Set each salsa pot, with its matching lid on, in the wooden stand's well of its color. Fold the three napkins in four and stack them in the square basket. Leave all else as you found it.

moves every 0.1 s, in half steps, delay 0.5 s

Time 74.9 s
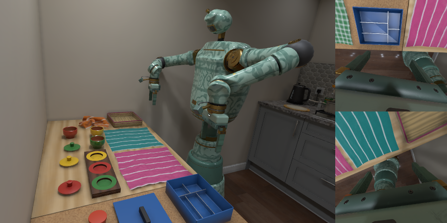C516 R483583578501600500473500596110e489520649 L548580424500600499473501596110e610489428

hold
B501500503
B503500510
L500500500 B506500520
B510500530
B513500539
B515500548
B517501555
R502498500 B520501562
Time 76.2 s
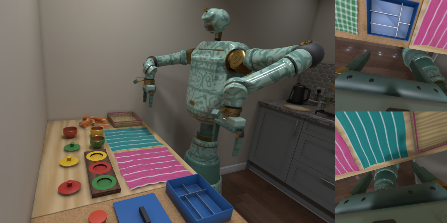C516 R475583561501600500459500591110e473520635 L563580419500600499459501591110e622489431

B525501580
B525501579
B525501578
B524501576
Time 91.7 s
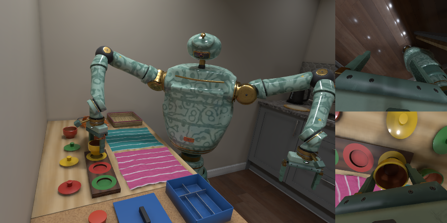C516 R425620468500600500423500564077e420511516 L646617427501600500406501533110e670510470

R500500502
R497502504
R497506504
R498506502
R498506502
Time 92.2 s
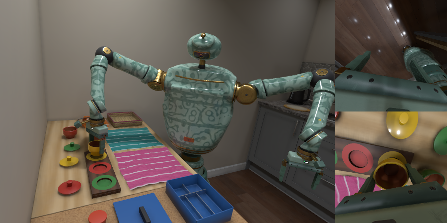C516 R425621468500600500423500564077e420511516 L646617427501600500406501533110e670510470

R500506502
R500506502
R500506502
R500506500
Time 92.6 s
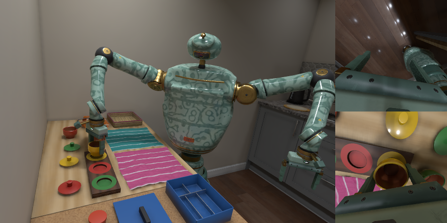C516 R425622469500600500423500564077e419512516 L646617427501600500406501533110e670510470

R500506500
R502506500
R502506502
R500506502
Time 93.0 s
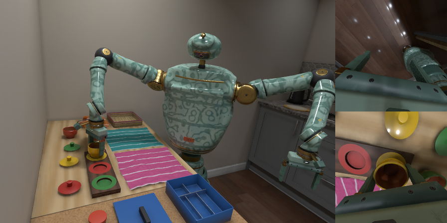C516 R425623469500600500423500564077e419513515 L646617427501600500406501533110e670510470

R500508500
R500508500
R500498500
hold
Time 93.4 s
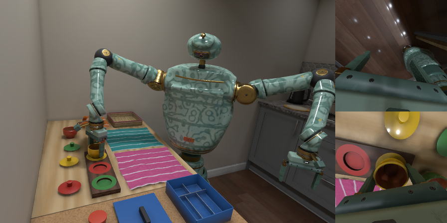C516 R425625469500600500423500564077e419514514 L646617427501600500406501533110e670510470

hold
hold
hold
hold
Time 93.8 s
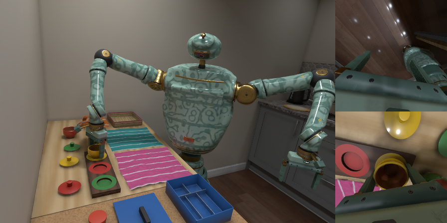C516 R425626469499600500423500564077e419515514 L646617427501600500406501533110e670510470

R500500502500500500519
hold
hold
hold
hold
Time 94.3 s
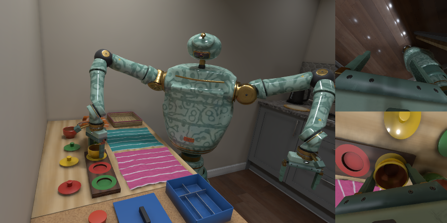C516 R425626469500600500423500564077e419515514 L646617427501600500406501533110e670510470

hold
R500482500
R500464500
R500448500
R494438497500500500495
R478442488
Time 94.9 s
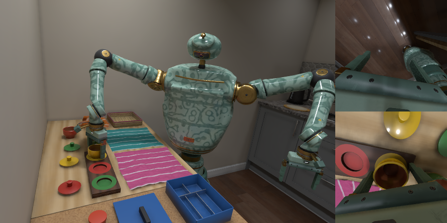C516 R425626469500600500423500564096e419515514 L646617426501600500406501533110e670510470

R461456481
R445476475500500500495
R438492471
R438498469500500500495
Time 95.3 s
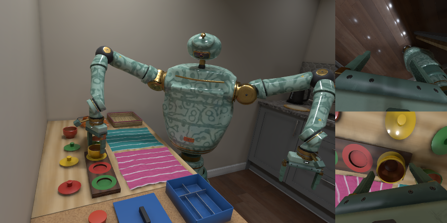C516 R424618469500600500423500564096e419511517 L646617427501600500406501533110e670510470

R438500469
R440510472500500502495
R443520474
R459536481500500500495
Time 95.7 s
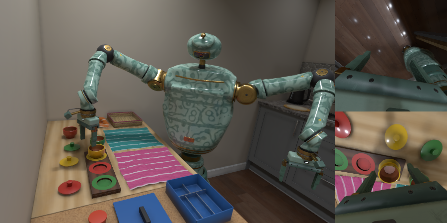C516 R415610464500600500423500564086e419509521 L646617427501600500406501533110e670510470

R477546490
R490540496500500502495
R498528498
R500514500500500502495
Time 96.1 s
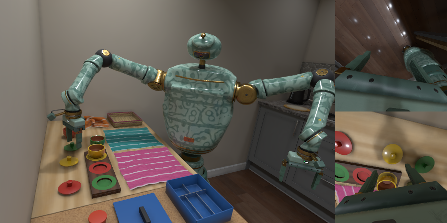C516 R402611458500600500423500564076e418515516 L646617427501600500406501533110e670510470

hold
R500498502498500500495
hold
R502500500500500500495
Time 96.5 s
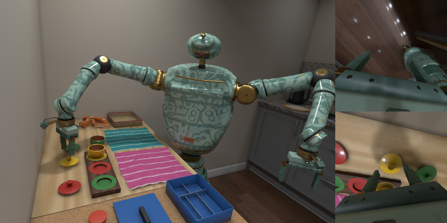C516 R397619455500600500423500564066e418522511 L646617426501600500406501533110e670510470

R500500500
R500500500500500500495
hold
R500500502500500500497
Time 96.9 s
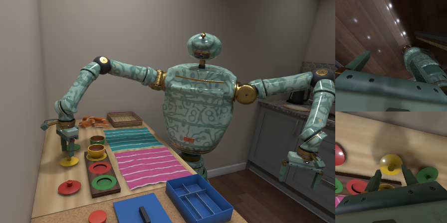C516 R397621455500600500423500564056e418523510 L646617426501600500406501533110e670510470

R500506502
R502514502500500500496
R502522502
R502526502
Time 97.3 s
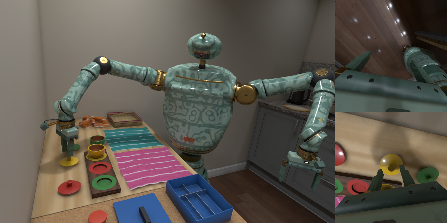C516 R397621455500600500423500564046e418523510 L646617426501600500406501533110e670510470

R502528500
R502526500500500500497
R500518500
R500510502
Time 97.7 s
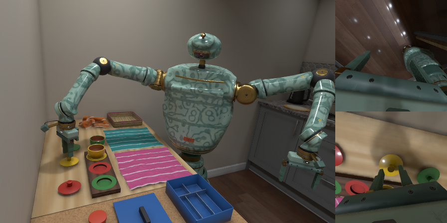C516 R397624456500600500423500564039e418524510 L646617427501600500406501533110e670510470

R500506502
hold
hold
R500500500500500500496
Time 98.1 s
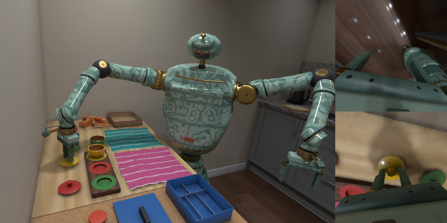C516 R398629456500600500423500564036e418528508 L646617426501600500406501533110e670510470

hold
R500500502500500500496
hold
R500502502500500500496
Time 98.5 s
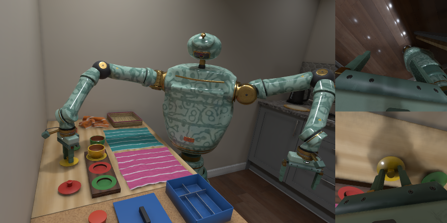C516 R397630456500600500423500564036e418529508 L646617427501600500406501533110e670510470

hold
R500502502500500500496
hold
R500502502500500500496
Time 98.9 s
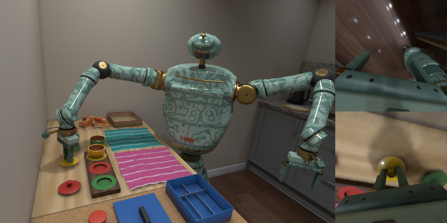C516 R398630456500600500423500564028e418529508 L646617427501600500406501533110e670510470

hold
hold
hold
R500484502
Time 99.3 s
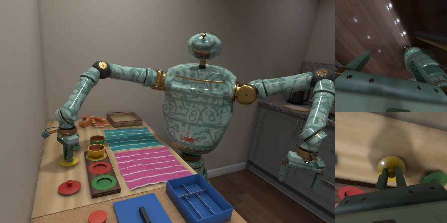C516 R397630456500600500423500564020e418529508 L646617427501600500406501533110e670510470

R500464502
R500440500
R502426500
R504422501
R508426503
R524436512
R545452524
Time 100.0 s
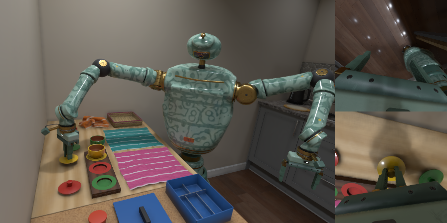C516 R397625456500600500423500564020e418526509 L646617426501600500406501533110e670510470

R560474530
R568490532
R570500532
R570504532
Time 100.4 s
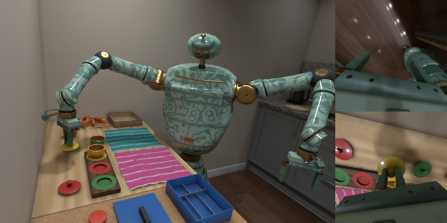C516 R399609456500600499423500564020e418517515 L646617426501600500406501533110e670510470

R560514530
R549524524
R530528515
R513524506
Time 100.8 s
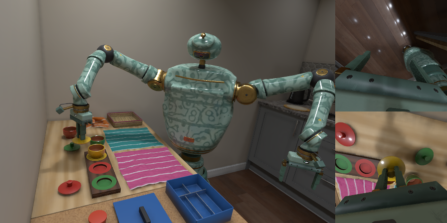C516 R412604463499600499423500564020e419509522 L646617427501600500406501533110e670510470

R504514503
hold
hold
hold
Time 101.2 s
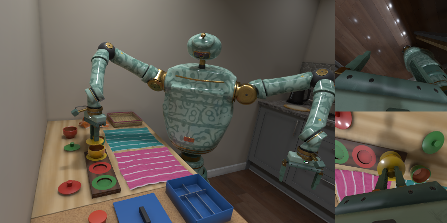C516 R424608468500600500423500564020e420506524 L646617427501600500406501533110e670510470

hold
R500500500
R500504500
R500508500
R500508500
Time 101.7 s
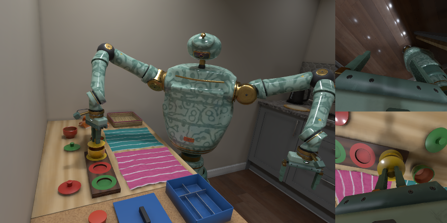C516 R425611469500600500423500564020e420507522 L646617427501600500406501533110e670510470

R500506500
R502506500
R502506502
R500508502
R500508502
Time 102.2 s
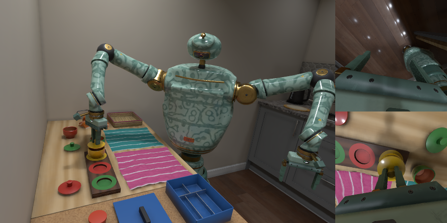C516 R425612469500600500423500564020e420508522 L646617427501600500406501533110e670510470

R500506500
R500506500
R500508500
R502508500
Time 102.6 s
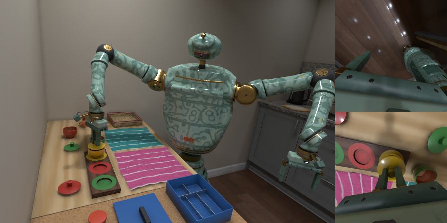C516 R425614469500600500423500564020e419508521 L646617426501600500406501533110e670510470

R500498502
hold
hold
hold
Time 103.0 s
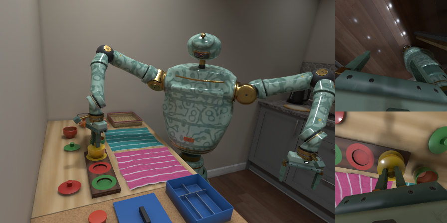C516 R425616469500600500423500564020e419509520 L646617427501600500406501533110e670510470

hold
hold
R500500500500500500520
hold
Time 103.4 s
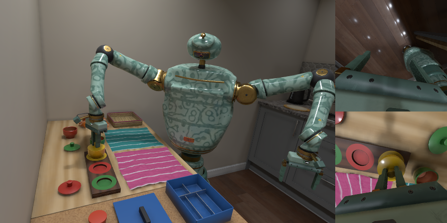C516 R425616469500600500423500564020e419509520 L646617426501600500406501533110e670510470

hold
hold
hold
hold
R502480502
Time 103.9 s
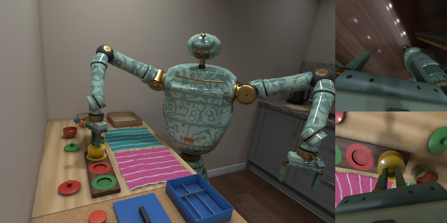C516 R425616469500600500423500564028e419510520 L646617427501600500406501533110e670510470

R499460504500500500505
R486446514
R473444528500500500510
R456462543
R444482554502500500507
R442494557
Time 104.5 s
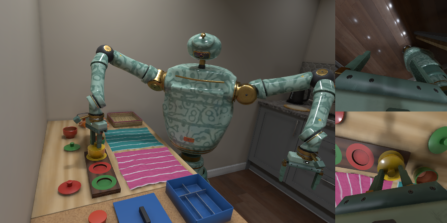C516 R425614469500600500423500564040e419509521 L646617426501600500406501533110e670510470

R442498559502500502507
R442502559
R440502559500500500507
R440502557
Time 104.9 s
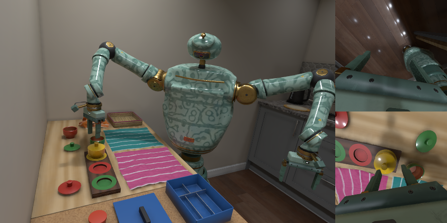C516 R419604474500600499423500564055e419505533 L646617427501600500406501533110e670510470

R442500559502500500506
R442500559
R442500559502500502507
R440500557
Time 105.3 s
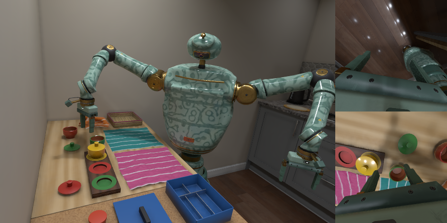C516 R407603487500600500423500564069e417509547 L646617427500600500406501533110e670510470

R440500557502502500507
R442500557
R444500558500500502509
R444506558
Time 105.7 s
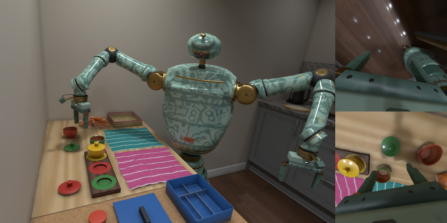C516 R396603498501600499423501564082e418511556 L646617427501600500406501533110e670510470

R447514552
R457534541502500500500
R471548528
R488546514
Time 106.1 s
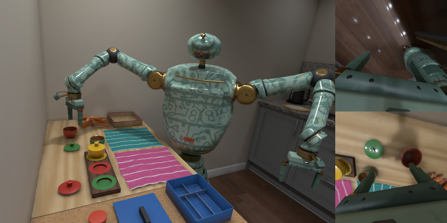C516 R381604511500600500424500564096e419512561 L646617427501600500406501533110e670510470

R497532506
R500516500
hold
hold
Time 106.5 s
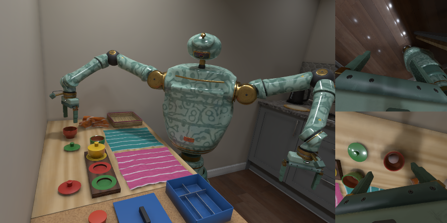C516 R371606522500600499423500564105e418517563 L646617427501600500406501533110e670510470

hold
R502510498
R502522498
R502534498
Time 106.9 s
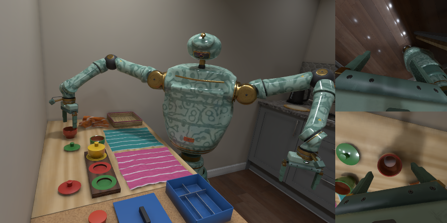C516 R368615524500600500423500564105e417522563 L646617427501600500406501533110e670510470

R500542498500500500496
R500544498
R500538498
R500528500
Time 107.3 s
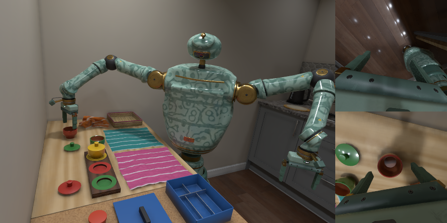C516 R368617524500600500423500564105e417523563 L646617427501600500406501533110e670510470

R502518500
R502508500
R500502500
hold
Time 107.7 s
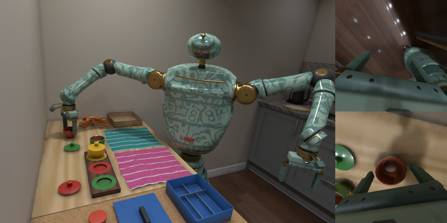C516 R368626524500600500423500564101e415529562 L646617427501600500406501533110e670510470

hold
R500498500500500500495
hold
R500498500500500500495
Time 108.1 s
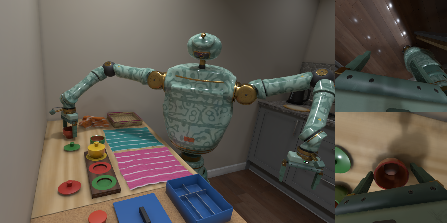C516 R369629523500600500423500564101e415532561 L646617427501600500406501533110e670510470

hold
R500500500500500500495
hold
R500500502500500500495
hold
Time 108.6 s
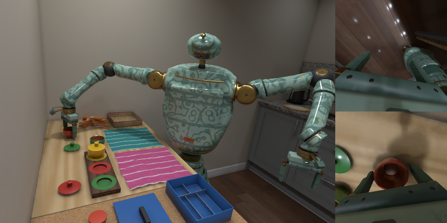C516 R369629523500600500423500564096e415532561 L646617427501600500406501533110e670510470

R500498500500500500495
hold
R500500500500500500495
hold
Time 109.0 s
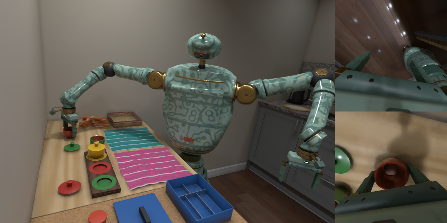C516 R369629523500600500423500564082e415533561 L646617427501600500406501533110e670510470

hold
hold
R502480502
R502460502
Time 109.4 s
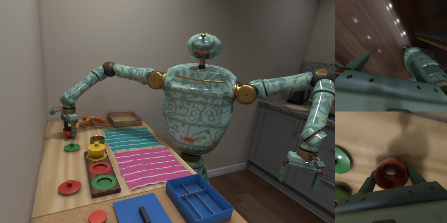C516 R368629523500600500423500564077e415533561 L646617427501600500406501533110e670510470

R500440500
R500428500
R502422498
R505424497
R510426488
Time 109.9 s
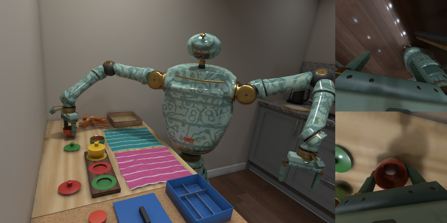C516 R368626524500600500423500564077e415531561 L646617427501600500406501533110e670510470

R520432479
R532448465
R542468452
R548486445
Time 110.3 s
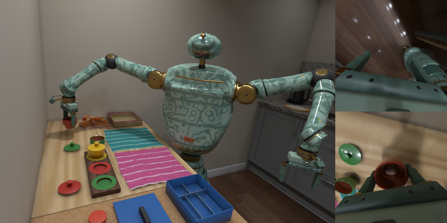C516 R369611523500600500423500564077e417521563 L646617427501600500406501533110e670510470

R550494441
R550498441498500500500e498488477
R550498443
R552498444
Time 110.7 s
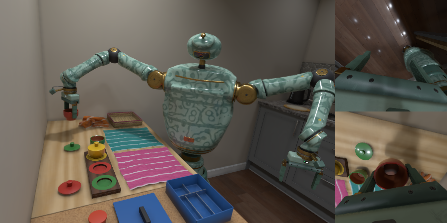C516 R373599518499600500423500564077e420512563 L646617427501600500406501533110e670510470

R552500442
R550500441
R550498441
R550498441
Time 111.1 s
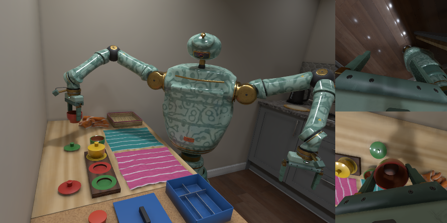C516 R385597505499600500423499564077e420509559 L646617427501600500406501533110e670510470

R550498443
R550498443
R550498441
R550498441
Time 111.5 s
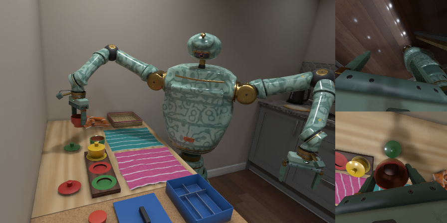C516 R396597492499600500423499564077e419508552 L646617427501600500406501533110e670510470

R550498441
R550498441
R550498441
R552498442
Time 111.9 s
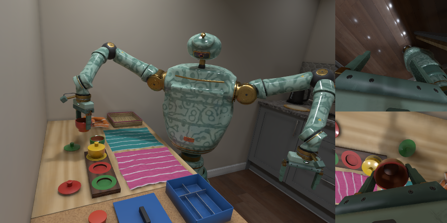C516 R407597479499600501423499564077e418506542 L646617427501600500406501533110e670510470

R550498443e510506449
R548500443e503520458
R548504443e501528456
R545518447e502534454
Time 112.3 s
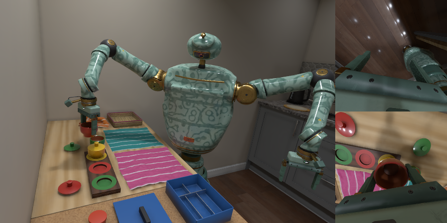C516 R418597466499600501423499564077e421502528 L646617427501600500406501533110e670510470

R540534454e499542455
R528554468e501542458
R515566482
R505568493
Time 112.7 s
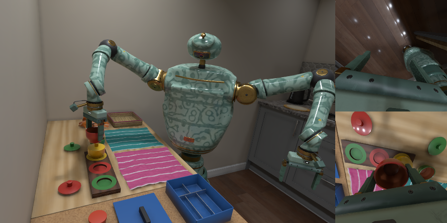C516 R429598453500600501423499564077e424503515 L646617427501600500406501533110e670510470

R500562498
R498548502
R497530504
R500514502
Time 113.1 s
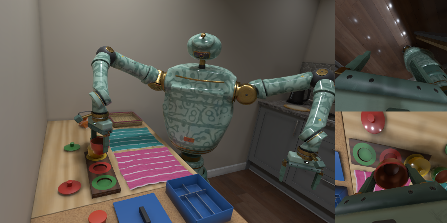C516 R437607444500600501423499564077e425511505 L646617426501600500406501533110e670510470

hold
hold
R500500502
hold
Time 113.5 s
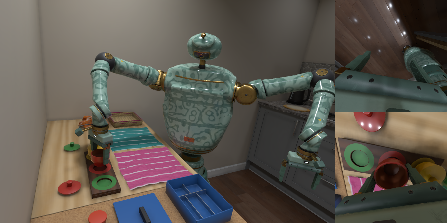C516 R437619444500600500423500564077e425518499 L646617426501600500406501533110e670510470

R500502502
R500504502
R498506502
R497506504
R499506504
